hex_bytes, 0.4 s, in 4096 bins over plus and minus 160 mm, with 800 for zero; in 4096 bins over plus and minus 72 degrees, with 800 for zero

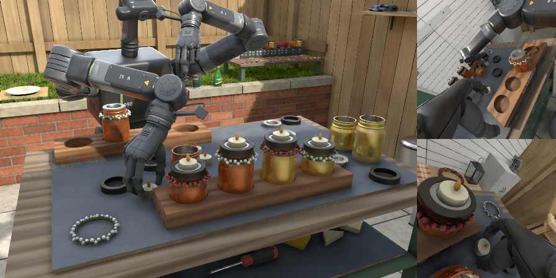R -136 395 728, -1 100 -1, -58 -1 -82, 48, tips 15 15 124, 24 78 126, 6 78 125, -10 40 66, -21 39 59. L -79 211 1153, 0 100 -1, 9 1 100, 75, tips 15 -2 124, 24 -91 125, 6 -92 125, -10 -41 66, -21 -39 60. Base. Camera 1290, 0 36 93, 100 0 0

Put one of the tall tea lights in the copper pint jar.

7F78048078008008009597FF8488008007C38008007BA7FF800800800800800800800800800800800800398800800800800800800800800800800800800800800800800800800
